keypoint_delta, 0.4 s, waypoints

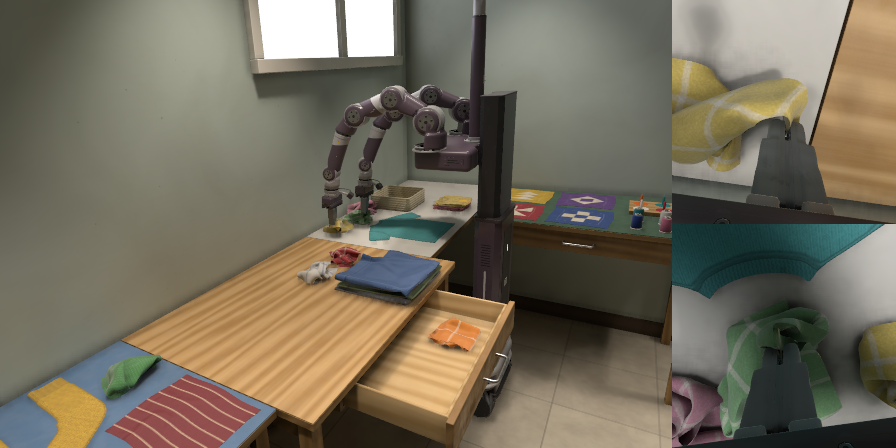R 95 637 2060, -6 100 1, -53 -3 -85, 2. L -58 628 1890, -5 100 3, -54 0 -84, 2. Base. Camera 1485, -2 32 95, 100 7 0

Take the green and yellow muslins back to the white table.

R510511490497500496502501503 L485501476503501504498501496 B500500500
